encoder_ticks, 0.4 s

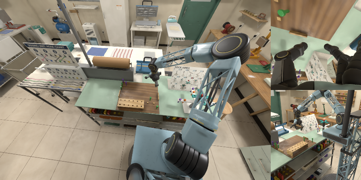R joints 25 55 54 108 -72 58 48, 704 107 1069, 11 -19 -98, 94 34 4, 53, tips 0 -39 176, 30 124 157, 0 37 178, -30 124 157. Torso joints 706. Base. Camera 12 215 1848, 58 10 -81, 16 -99 0
2327,2669,2664,3278,1234,2707,2599,53,0,-39,176,30,124,157,0,37,178,-30,124,157,706,0,0,2048

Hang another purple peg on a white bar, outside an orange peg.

2210,2709,2676,3261,1132,2708,2425,53,0,-40,176,30,125,157,0,37,178,-30,125,156,705,0,0,2048
